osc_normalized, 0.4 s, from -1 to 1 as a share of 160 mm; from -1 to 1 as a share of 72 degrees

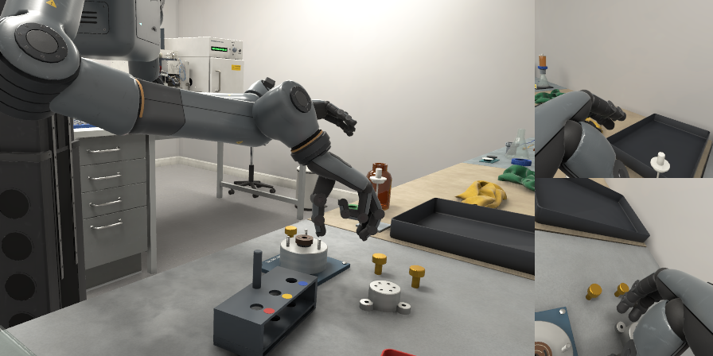R 498 -257 101, 0 -1 -100, 100 -3 0, 52, tips 16 12 124, 27 81 125, 6 81 125, -13 40 66. L 541 152 216, 43 -64 -64, -90 -29 -32, 96, tips 17 13 122, 29 -106 123, 6 -107 125, -18 -107 121. Base. Camera 342 -971 337, 4 98 -21, 100 -3 4

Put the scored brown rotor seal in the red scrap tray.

[-0.235, 0.276, -0.011, 0.000, 0.000, 0.000, -0.09, 0.000, 0.000, 0.000, 0.000, 0.000, 0.000, 0.000, 0.000, 0.000, 0.000, 0.000, 0.000, 0.000, 0.000, 0.000, 0.000, 0.000, 0.000, -1.00, 0.000, 0.000, 0.000, 0.000, 0.000, 0.000, 0.000, 0.000, 0.000, 0.000, 0.000, 0.000, 0.000, 0.000, 0.000]
